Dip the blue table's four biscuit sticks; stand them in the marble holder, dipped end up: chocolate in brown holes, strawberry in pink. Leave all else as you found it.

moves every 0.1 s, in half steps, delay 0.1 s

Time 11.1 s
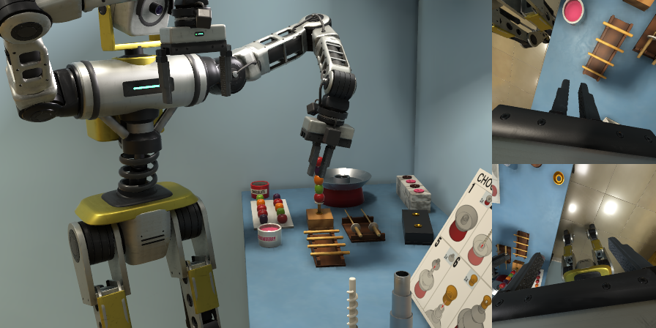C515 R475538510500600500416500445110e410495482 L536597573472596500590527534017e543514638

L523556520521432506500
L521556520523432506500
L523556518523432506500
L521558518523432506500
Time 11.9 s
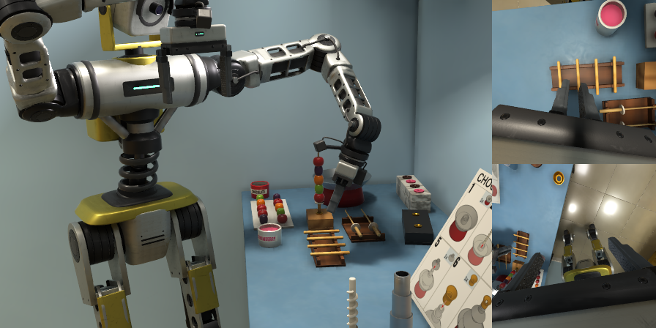C515 R475538510500600500416500445110e410495482 L545622581462592500516506599017e547530637

L509532508512468502500
L505520505506484499500
hold
L502502500502500500500
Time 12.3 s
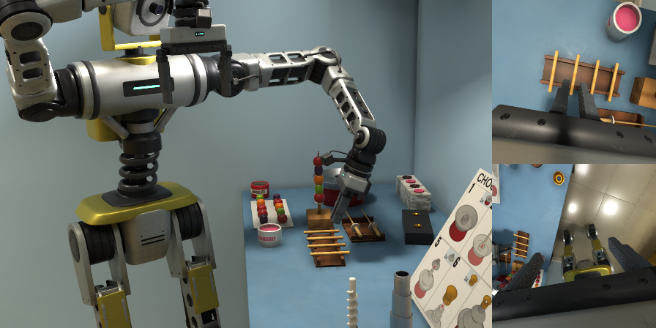C515 R475538510500600500416500445110e410495482 L547627582461592500500500600017e547536638

L500500500
hold
L498502500
L490520500498500500500
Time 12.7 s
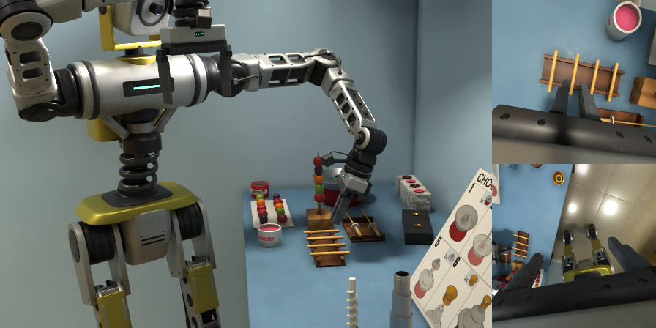C515 R475538510500600500416500445110e410495482 L547627582461592500500500600017e547537638

L481542503498498500500
L475556502
L473556502500498500500
L478548500
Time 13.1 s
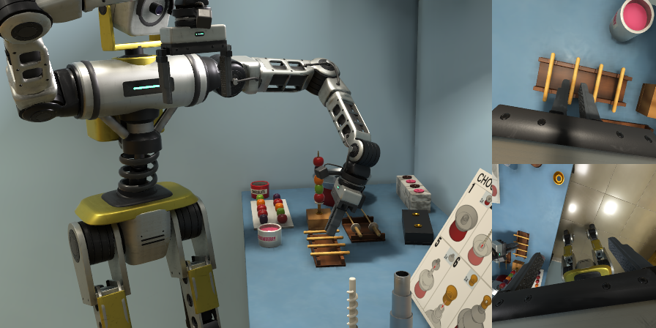C515 R475538510500600500416500445110e410495482 L542638582461592499499500600017e545546639

L484540499
L490528500
L492516501
L496508499
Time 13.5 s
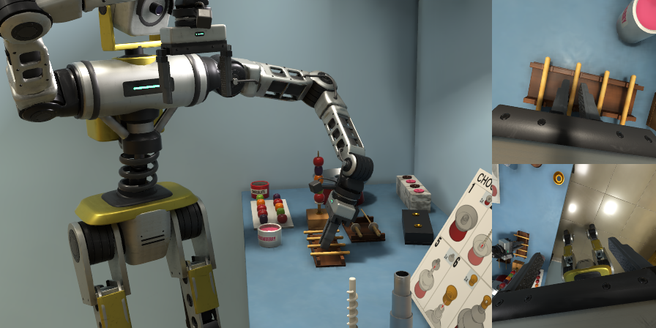C515 R475538510500600500416500445110e410495482 L539644582461592499498500600017e544552640

hold
hold
L500498500500500500491
hold
L500500500
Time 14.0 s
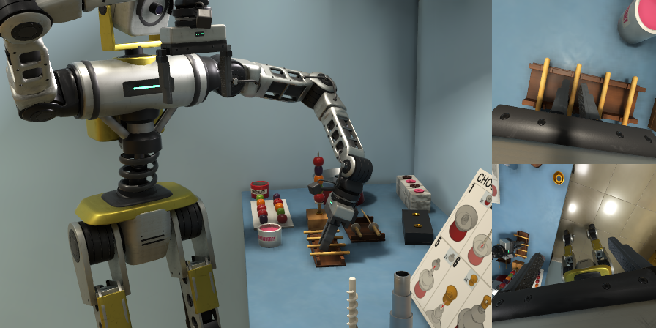C515 R475538510500600500416500445110e410495482 L539644582461592499498500600007e543553640

hold
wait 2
L502488500
L502474500
L503458505
